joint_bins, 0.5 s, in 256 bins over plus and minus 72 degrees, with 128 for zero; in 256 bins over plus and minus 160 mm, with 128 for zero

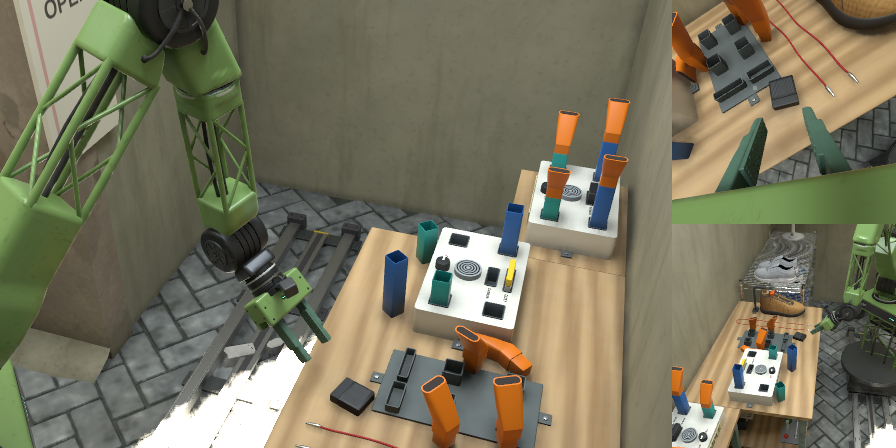R joints -16 37 138 -98 44 -4, 664 -6 80, 34 -62 -70, -90 -44 -4, 47. Torso joints 563. Base. Camera 239 -874 1049, 38 72 -58, 89 -46 1

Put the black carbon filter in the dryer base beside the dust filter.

128 130 128 126 128 131 115 128 128 128 128
